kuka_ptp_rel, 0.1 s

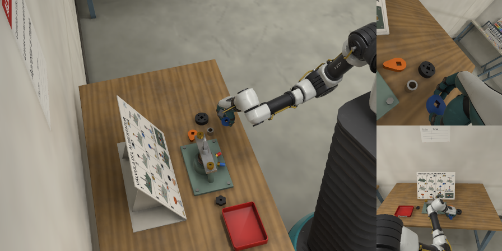R joints -4 28 99 -9 -94 87, 347 -485 62, -1 0 -100, 8 -100 0, 32, tips 14 23 124, 24 70 125, 6 70 125, -10 42 56, -22 42 51. Torso joints 447. Base. Camera 1062 681 1562, -28 -61 -74, -88 48 -5

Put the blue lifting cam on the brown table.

PTP_REL {A1 0.19, A2 -0.93, A3 -2.33, A4 -0.92, A5 2.15, A6 0.29}
GRIP(17.1)
